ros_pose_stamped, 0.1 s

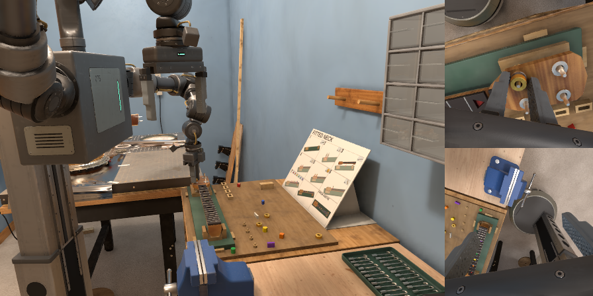R 381 -280 1342, 0 0 -100, -70 -72 0, 110. L 313 359 980, 0 0 -100, 28 96 0, 25. Base. Camera 502 -921 1417, -5 97 -23, 100 4 -4
right_pose: {position: {x: 0.3811, y: -0.2796, z: 1.3422}, orientation: {x: 0.926, y: -0.377, z: -0.001, w: 0.000}}
right_gripper: {position: 0.1100}
left_pose: {position: {x: 0.3133, y: 0.3588, z: 0.9803}, orientation: {x: 0.142, y: 0.990, z: 0.002, w: 0.002}}
left_gripper: {position: 0.0255}
base: {forward: 0.0000, left: 0.0000, turn_left: 0.000}

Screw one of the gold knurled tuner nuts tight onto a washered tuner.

right_pose: {position: {x: 0.3812, y: -0.2798, z: 1.3423}, orientation: {x: 0.926, y: -0.377, z: -0.001, w: 0.000}}
left_pose: {position: {x: 0.3135, y: 0.3589, z: 0.9802}, orientation: {x: 0.081, y: 0.997, z: -0.001, w: -0.002}}
base: {forward: 0.0001, left: 0.0000, turn_left: 0.000}
